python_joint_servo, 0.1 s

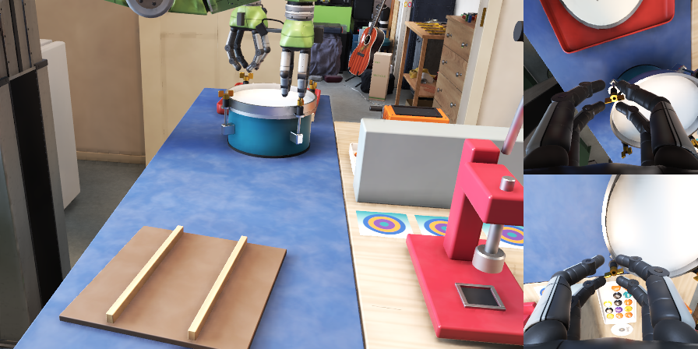R joints -9 24 39 44 128 137 52, 613 -109 168, 0 0 -100, 9 100 0, 15, tips 18 -16 147, 18 15 147, -18 16 147, -18 -16 146. L joints -12 -19 81 47 125 141 -65, 486 112 168, 0 0 -100, 92 -38 0, 16, tips 18 16 147, 18 -16 146, -18 -16 147, -18 16 147. Torso joints 832. Base. Camera 625 -1258 459, -6 92 -40, 100 8 4
right.servo_j([-0.165, 0.425, 0.687, 0.767, 2.232, 2.398, 0.914])
right.gripper.move(0.015)
right.move_thumb(0.018, -0.016, 0.147)
right.move_index(0.018, 0.015, 0.147)
right.move_middle(-0.018, 0.016, 0.147)
right.move_ring(-0.018, -0.016, 0.146)
left.servo_j([-0.210, -0.325, 1.411, 0.828, 2.186, 2.461, -1.138])
left.gripper.move(0.016)
left.move_thumb(0.018, 0.016, 0.147)
left.move_index(0.018, -0.016, 0.146)
left.move_middle(-0.018, -0.016, 0.147)
left.move_ring(-0.018, 0.016, 0.147)
torso.move(0.832)
base.move(0.000, 0.000, 0.000)

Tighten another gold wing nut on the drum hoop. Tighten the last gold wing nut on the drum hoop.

right.servo_j([-0.154, 0.404, 0.758, 0.694, 2.261, 2.356, 0.434])
right.gripper.move(0.016)
right.move_index(0.018, 0.016, 0.146)
right.move_ring(-0.018, -0.015, 0.147)
left.servo_j([-0.210, -0.321, 1.338, 0.934, 2.121, 2.545, -0.714])
left.gripper.move(0.015)
left.move_index(0.018, -0.015, 0.146)
left.move_middle(-0.018, -0.016, 0.146)
left.move_ring(-0.018, 0.015, 0.147)
